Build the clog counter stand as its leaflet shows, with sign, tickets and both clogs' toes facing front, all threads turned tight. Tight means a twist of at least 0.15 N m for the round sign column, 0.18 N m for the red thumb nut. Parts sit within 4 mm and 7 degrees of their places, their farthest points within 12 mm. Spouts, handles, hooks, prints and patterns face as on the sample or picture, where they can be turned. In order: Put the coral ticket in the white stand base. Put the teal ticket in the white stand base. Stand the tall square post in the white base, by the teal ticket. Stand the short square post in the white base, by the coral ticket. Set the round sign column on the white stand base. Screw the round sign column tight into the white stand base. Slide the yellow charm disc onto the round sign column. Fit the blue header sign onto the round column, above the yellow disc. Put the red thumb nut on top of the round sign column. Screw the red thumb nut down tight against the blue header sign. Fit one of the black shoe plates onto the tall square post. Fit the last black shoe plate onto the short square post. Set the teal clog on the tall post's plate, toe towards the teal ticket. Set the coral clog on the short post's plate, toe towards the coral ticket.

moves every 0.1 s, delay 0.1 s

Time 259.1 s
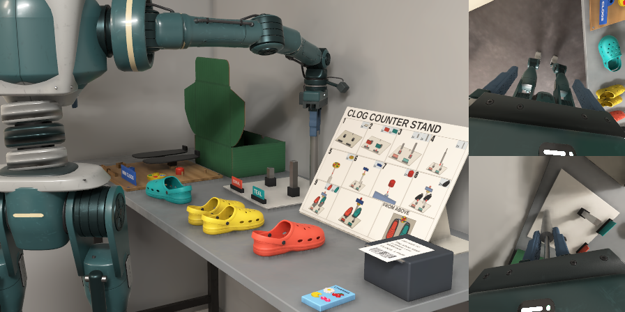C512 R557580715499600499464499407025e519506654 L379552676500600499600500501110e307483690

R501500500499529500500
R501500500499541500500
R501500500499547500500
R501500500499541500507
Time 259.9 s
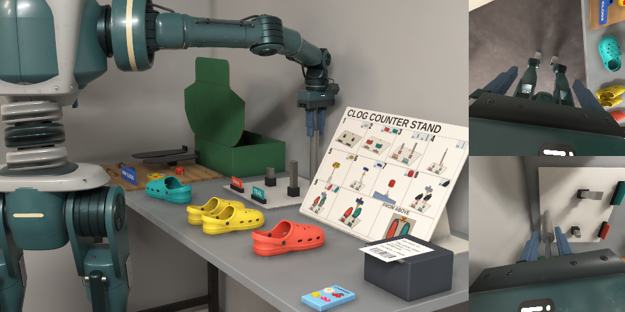C512 R558580715499600499432499426032e519507654 L379552676500600499600500501110e307483690

R500500501501439500500
R500500500501440500500
R500500499501439500500
R500500499500447500490
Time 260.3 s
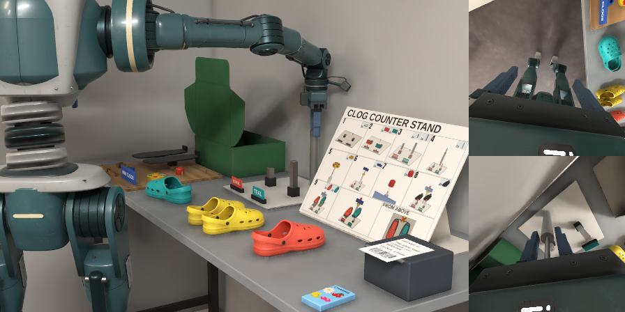C512 R558580715500600499516499401032e519507654 L379552676500600499600500501110e307483690

R500500500500489500500
R499500501500534500500
R500500499499557500500
R500500499499561500500e499495501
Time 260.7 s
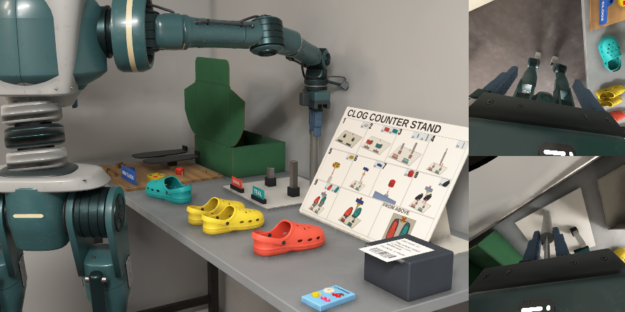C512 R558580715500600499513499401025e520507654 L379552676500600499600500501110e307483690

R500500500499561500500
R500500500499561500500
R500500500499561500500
R500500500500555500507
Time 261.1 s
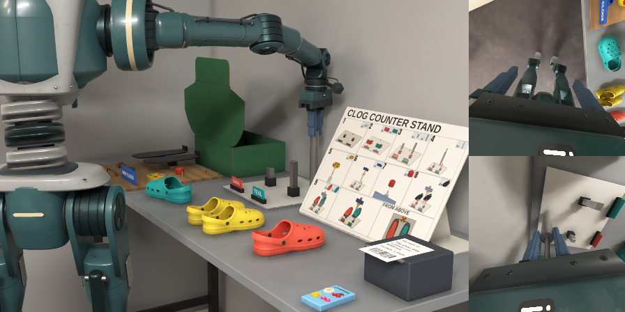C512 R558580715500600499430499428025e519506654 L379552676500600499600500501110e307482690

R500500501500527500500
R500500501500497500500
R500501500500483500500
R500500499500480500500
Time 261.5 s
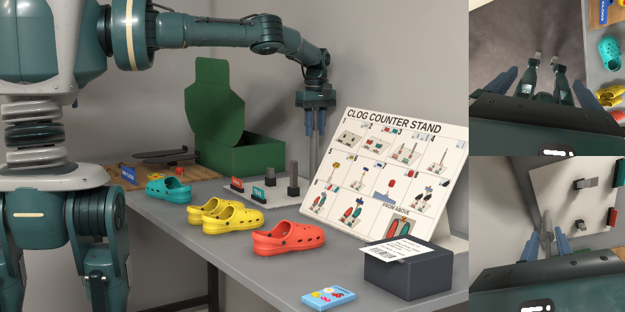C512 R558580716500600499413499450032e519506654 L379552676500600499600500501110e307482690

R500500500500480500500
R500500500500477500500
R500500500500463500500
R500500500500448500500
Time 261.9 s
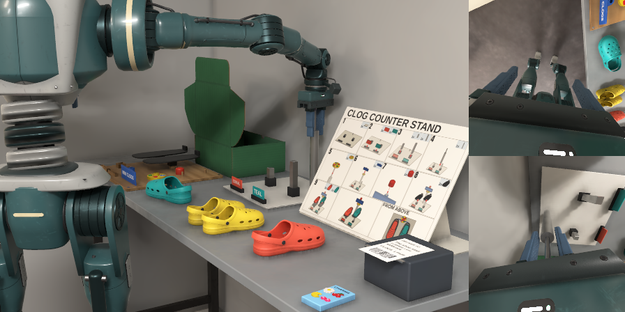C512 R558580715500600499435499424032e519506654 L379552676500600499600500501110e307482690

R500500500500441500500
R500500500500440500500
R500500500501440500500
R500500500501447500489e501498500
